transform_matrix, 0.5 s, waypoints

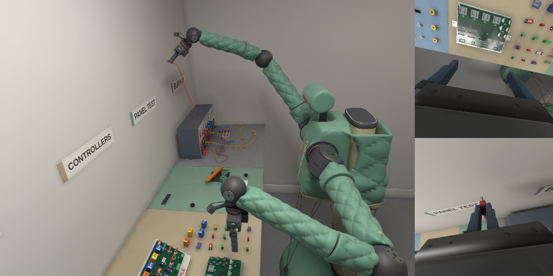R 934 -186 786, 77 0 -64, 0 -100 0, 12. L 456 699 255, 0 0 -100, 0 -100 0, 110. Base. Camera 336 1439 987, 23 -89 -40, -97 -21 -10
right matrix: 0.642 0.000 0.767 0.934 0.004 -1.000 -0.003 -0.186 0.767 0.005 -0.642 0.786; gripper: 0.012
left matrix: 1.000 0.001 -0.002 0.456 0.001 -1.000 0.000 0.699 -0.002 0.000 -1.000 0.255; gripper: 0.110
base: 0.000 0.000 0.000

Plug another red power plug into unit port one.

right matrix: 0.642 0.000 0.767 0.934 0.004 -1.000 -0.003 -0.186 0.767 0.005 -0.642 0.787; gripper: 0.000
left matrix: 1.000 0.001 -0.001 0.456 0.001 -1.000 0.003 0.699 -0.001 -0.003 -1.000 0.255
